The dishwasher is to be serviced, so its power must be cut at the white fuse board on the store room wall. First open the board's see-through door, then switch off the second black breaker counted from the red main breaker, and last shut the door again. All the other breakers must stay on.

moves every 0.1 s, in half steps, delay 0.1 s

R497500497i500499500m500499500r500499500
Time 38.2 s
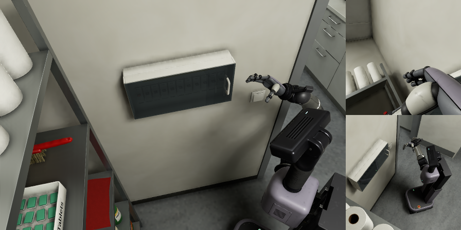C548 R563666420422483440452457576081t513490603i518589604m503590605r489590602e646744455

Ri500498500m500487500r500495500
Ri500487503m500482501
Ri501482503m499486502
R498498499i502482502m500483498
Ri502482501m500483497
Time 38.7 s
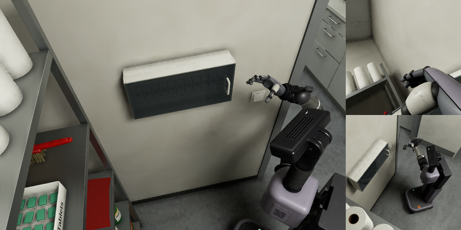C548 R563666420422483440452457576069t513490603i519572607m503571606r490585602e646744455

Ri501482499m501483496
Ri500483497m501485494
Ri499483496m501485493
Ri498484494m500486492
Ri498485493m500487491
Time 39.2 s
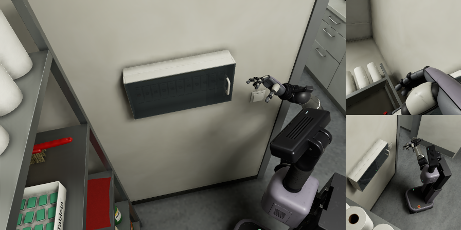C548 R563666420422483440452457576046t513489603i519548604m504547598r490585602e646744455

Ri498486492m500488490
Ri498490493m500489489
Ri499493494m500490489
Ri499496495m501492488
Ri500497495m501493488
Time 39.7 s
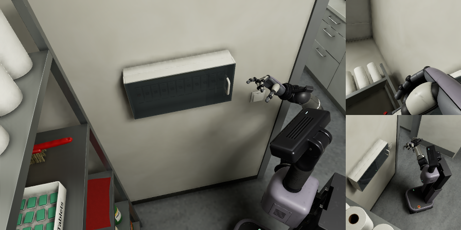C548 R563666420422483440452457576027t513490603i516530593m504528581r490585602e646744455

Ri500497495m500495489
R497500497i500498495m500497491
R495500496i500498495m500500493
Ri500498495m500501494
Ri500498495m500502495
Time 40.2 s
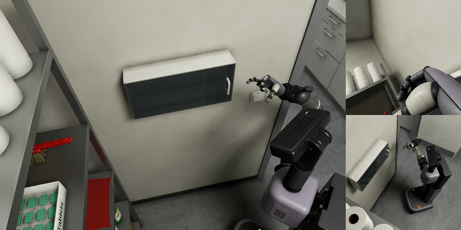C548 R563666420422483440452457576023t513489603i516526586m505524567r490585602e646744455

Ri500499495m500502495
Ri500499495m500502496
Ri500500495m500503496
R496500499503502499500i500500495m500503496
R495510502509508493500i500500495m500503496
R493520506516516485500i500500495m500503496
R493530512523522479500i500501495m500503497
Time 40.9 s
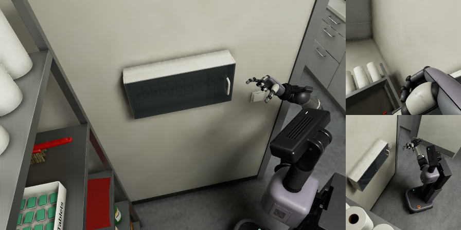C548 R562667420421484441452456576025t513489603i516525575m505529558r490585602e645743455

R493536514527526474500i500501495m500504497
R492538516527528472500i500501495
R489540517526530469500i500501495
R489540517527530467500i500501496
R489540519525528467500i500502496
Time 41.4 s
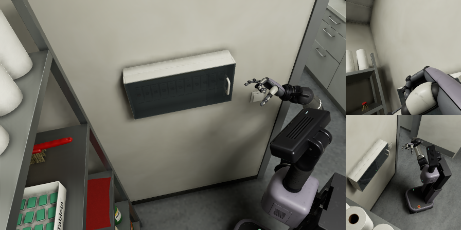C548 R561674424411507455458451576028t513489603i516526567m505534554r489585602e646743455

R491540520524528464500i500502496
R490542522522528463500i500502496
R489542524520528463500i500502496
R488544526518528462500i500502496
R488546527516528461500i501503497e482476504
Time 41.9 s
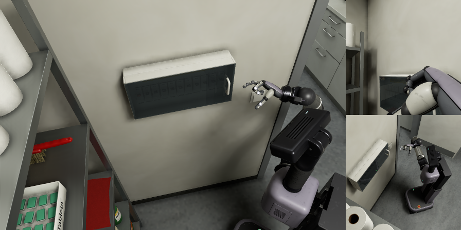C548 R559685430410538478460449576030t513489603i516529560m505534554r489585602e643738455

R489552534514528462500i501503497e483484505
R490564545512530466500i501503497
R491578559510532474500i500503497
R497588571507530481500i500503497
R501588577504528489500
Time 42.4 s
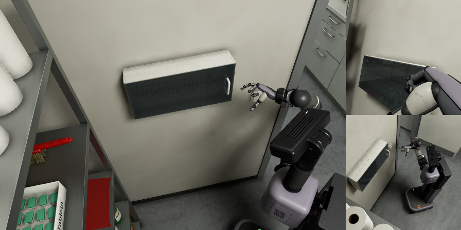C548 R557696438418557498464451579032t513490603i517533555m505534554r489585602e642737455

R505576572502520494500
R508558558501514498500
R506534536501508498500
hold
hold
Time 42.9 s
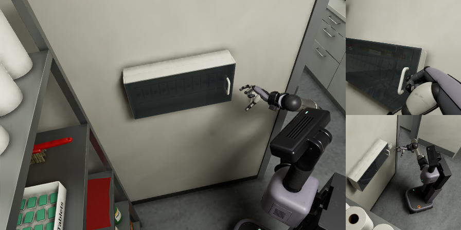C548 R559710452422561510473451583033t513490603i517535553m505534554r489585602e647748454

hold
hold
R486506514500504504500
R474514529502506507500
R458520540501508509500
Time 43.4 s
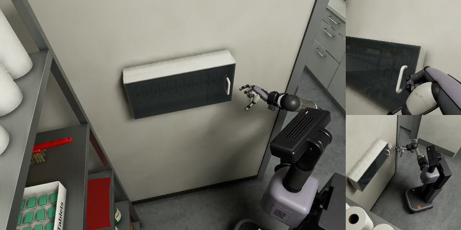C548 R558711454421561512474451583033t513490603i517535553m505534554r489585602e648749454

R449520539502508507500
R445514529
R443508517
R444504507
R448502502
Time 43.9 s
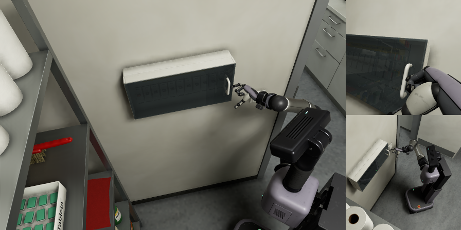C548 R548714461420558515479449584033t513490603i517535553m505534554r489585602e646748455

R454502498
R462500494
R476498483
R489498471
R500500460
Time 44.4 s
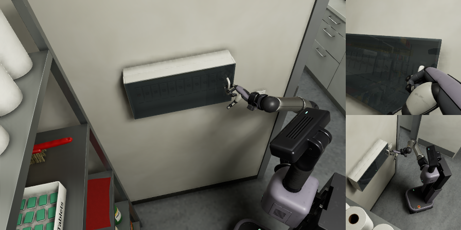C548 R541715460420558515480449584033t513490603i517535553m505534554r489586602e640743457

R502498448500502500500r501497500
R502496430500504496500r504492502
R503496422501508492500r504489502
R501496417500512487500r503491502
R499498410499514487500r501498500e437422496
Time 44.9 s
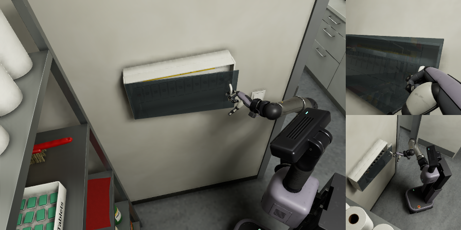C548 R541715449421559517481450584033t513489603i517535553m505534554r492580603e637738458

R494498394499516485500r498504499
R490498377500514487500r498507499
R484502364506510489500r498505499
R478506358512504491500
R473512358515496493500
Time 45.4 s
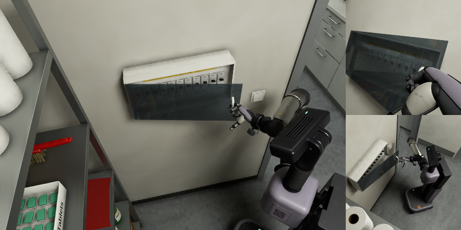C548 R540715424429566525484450585033t513489603i517535553m505534554r490584602e618713452

R467514358518492492500r500501500e423394408
R459516361520488492500e423404397
R454514364520488492500e419416389
R447514366518488492500e412434387
R439514369518488492500e410450384
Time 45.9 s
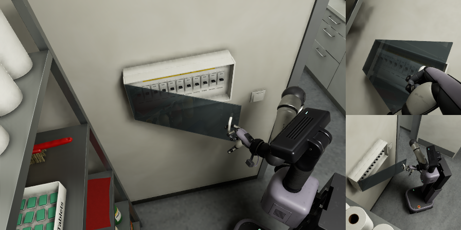C548 R533717400431566529477441578033t513489603i517535553m505534554r490585602e605697437

R432512373515490493500e412464380
R428510378514494492500e416476380
R425508385511498493500e422486382
R426506394508502495500e429498387
R431506404507502494500e439506394
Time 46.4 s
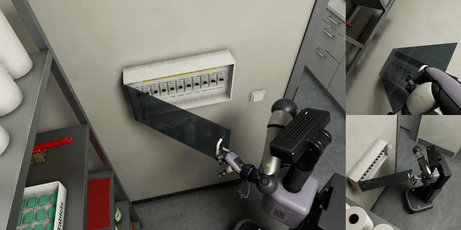C548 R519719375433567533471436571033t513489603i517535553m505534554r490585602e588689413

R441504412505502493500e449512407
R466504424503498492500
R495504432501492492500
R528508440497486490500
R552512446495480485500
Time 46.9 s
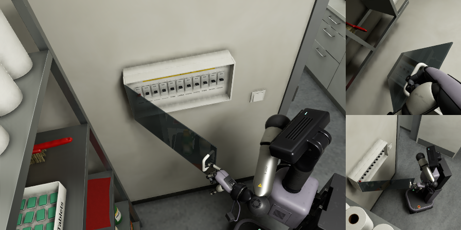C548 R511721359437569535467435569033t513489603i517535553m505534554r490585602e578691395

R563522455492478482500e505498510
R562530470490480479500
R554530505
R539524538498490493500
R517516551506486502500
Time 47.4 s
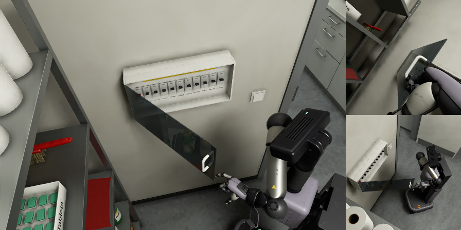C548 R522726352441577523452443567033t513489603i517535553m505534554r490585602e580690397

R498510546512478509500e511502564
R483506530517468513500
R474506518519460513500
R469504514520456514500
R466502517521454512500
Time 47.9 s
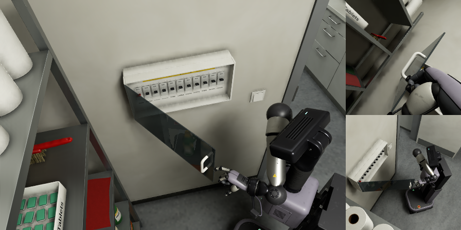C548 R520727360431570517444433549033t513489603i517535553m505534554r490585602e583691411

R458500516522454510500
R448498515520454509500
R431496515520454509500e491536576
R414494520518458509500
R394494534514470507500
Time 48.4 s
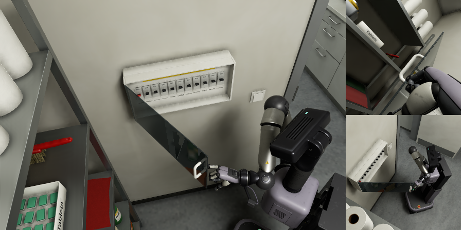C548 R511727363424564505438425522033t513489603i517535553m505534554r490585602e584694422

R382494548508486503500
R383494570504500501500
R394492587500506500500
R422488608497510501500
R450482624497510501500
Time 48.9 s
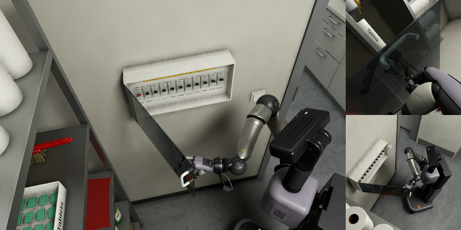C548 R487725377422563502438423515033t513489603i517535553m505534554r490585602e579703434

R474478635496512500500
R490476639496512500500
R496474639496512500500
R497472637496514499500
R491472635496514499500
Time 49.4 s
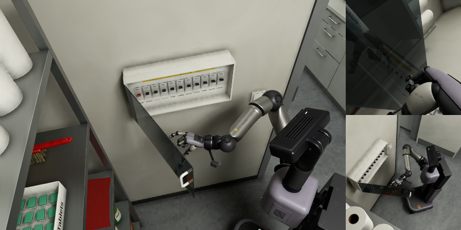C548 R484721405423563507440423522033t513489603i517535553m505534554r490585602e590709446

R486470631496514499500e536528535
R481470627496514500500e526524527
R478468624496514500500e518520520
R476468617494516500500
R476466611494516498500
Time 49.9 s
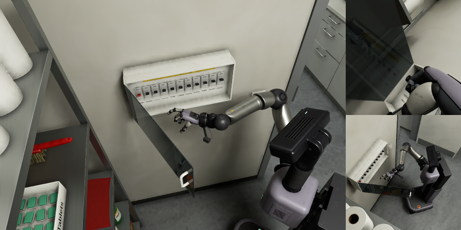C548 R481715429424564512441424529033t513489603i517535553m505534554r490585602e595712450

R478468596496514499500
R481470580496512499500
R487478553
hold
hold
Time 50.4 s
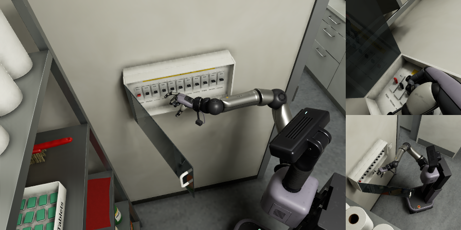C548 R477710447426565516443426537033t513489603i517535553m505534554r490585602e595713451

hold
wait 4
R502498494
hold
hold
hold
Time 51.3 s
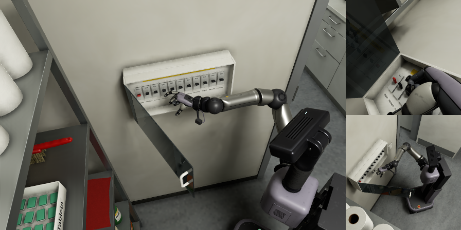C548 R478710447426565516444426537033t513489603i517535553m505534554r490585602e595713450

hold
R486498508499502502500
R474498518497504501500
R462498529496506500500
R459500532
R459498532496504500500
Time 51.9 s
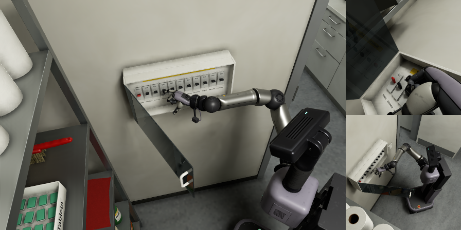C548 R474710450426565516445427539033t513489603i517535553m505534554r490585602e593713450

R460498532496504500500
R461500530497504501500
R464504529497504501500
R473514522
R483524513
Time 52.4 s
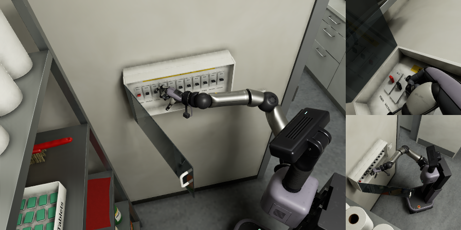C548 R465710458426565517446427543033t513489603i517535553m505534554r490585602e584714447

R492530505
R498534499
R499538497r499498500
R499542497r499493502
R496548499r498485503
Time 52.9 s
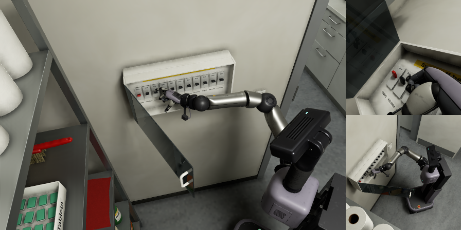C548 R465715458425564517447426542033t513489603i517535553m505534554r490593599e584716449

R496552500
R493558502
R492562504
R491552507
hold
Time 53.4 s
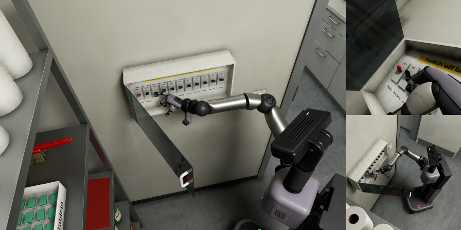C548 R465722457424563518448425540032t513490603i517535553m505534554r492596598e584720452

R491528507r497481505
hold
hold
hold
R506510489492498493500
R524494470
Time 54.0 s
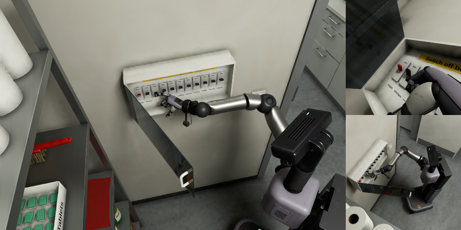C548 R466722457424562519448425540033t513490603i517535553m505534554r492598598e585720452

R543482447491496495500
R556472429491496497500e542478503
R561462409494494498500
R561466399496494499500
R554474392496494499500
